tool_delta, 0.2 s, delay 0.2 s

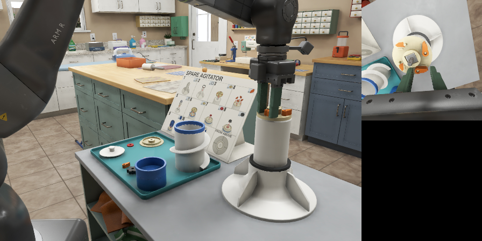R 206 189 642, 0 100 0, 33 0 -94, 36. Base. Camera 437, -1 31 95, 100 2 0

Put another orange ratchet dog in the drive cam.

R472472468500500513503 B500500500
